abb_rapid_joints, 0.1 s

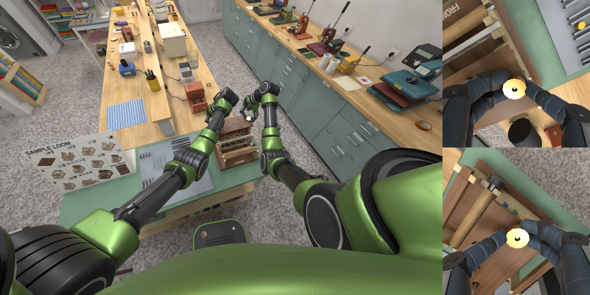R joints 11 34 77 34 -91 123, 688 -283 220, -2 -1 -100, -61 -79 2, 16, tips 0 -18 143, 12 14 145, -12 17 146. L joints -33 48 51 -40 -102 -90, 658 -74 220, 0 0 -100, 42 91 0, 16, tips 0 17 143, 12 -17 146, -12 -15 145. Torso joints 768. Base. Camera 105 -15 899, 51 -9 -85, -17 -99 0
T_ROB_R: MoveAbsJ [11.3,34.0,77.0,34.2,-91.2,123.3], vmax, fine, tool0;
T_ROB_R: g_MoveTo 16.0;
T_ROB_R: Set_thumb [0.0,-17.6,143.2];
T_ROB_R: Set_index [11.5,13.8,144.9];
T_ROB_R: Set_middle [-11.5,17.3,145.7];
T_ROB_L: MoveAbsJ [-33.2,48.2,51.1,-40.4,-102.1,-89.5], vmax, fine, tool0;
T_ROB_L: g_MoveTo 15.7;
T_ROB_L: Set_thumb [0.0,16.9,143.1];
T_ROB_L: Set_index [11.5,-17.0,145.6];
T_ROB_L: Set_middle [-11.5,-14.8,145.1];
Set_torso [768.3];
Set_base [0.0,0.0,0.0];

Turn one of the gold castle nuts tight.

T_ROB_R: MoveAbsJ [8.4,29.0,85.5,16.4,-77.7,156.1], vmax, fine, tool0;
T_ROB_R: g_MoveTo 0.9;
T_ROB_R: Set_thumb [0.0,-1.1,136.7];
T_ROB_R: Set_index [11.5,0.3,139.9];
T_ROB_R: Set_middle [-11.5,1.8,139.7];
T_ROB_L: MoveAbsJ [-32.8,41.2,64.2,-36.9,-89.5,-115.0], vmax, fine, tool0;
T_ROB_L: g_MoveTo 0.6;
T_ROB_L: Set_thumb [0.0,-0.6,136.1];
T_ROB_L: Set_index [11.5,-0.5,139.6];
T_ROB_L: Set_middle [-11.5,-1.3,140.1];
Set_base [0.1,-0.1,0.0];
